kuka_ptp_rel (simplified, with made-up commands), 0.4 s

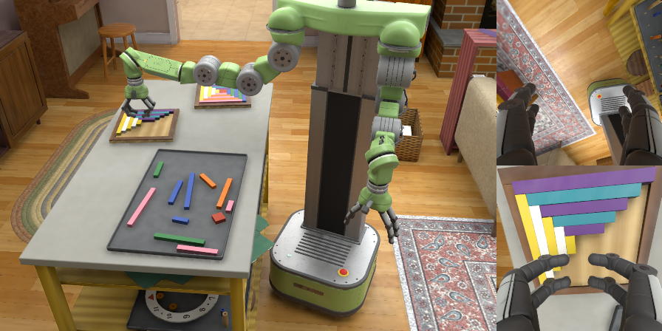R joints 76 48 37 17 136 126 -54, 227 -786 869, 0 -1 -100, -39 92 -1, 24, tips 18 -20 131, 18 20 131, -18 20 131, -18 -20 131. L joints 9 -25 93 44 58 -146 129, 472 255 833, 0 1 -100, -19 -98 -1, 126, tips 18 74 147, 18 -74 147, -18 -74 147, -18 74 147. Torso joints 601. Base. Camera 1644 415 1848, -74 -36 -57, -43 90 -2

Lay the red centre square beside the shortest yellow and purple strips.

R: PTP_REL {A1 -8.31, A2 -23.50, A3 25.57, A4 6.28, A5 -10.37, A6 15.24, A7 7.24}
R: GRIP(24.6)
L: PTP_REL {A1 -0.09, A2 -0.15, A3 0.12, A4 0.07, A5 -0.01, A6 -0.03, A7 0.10}
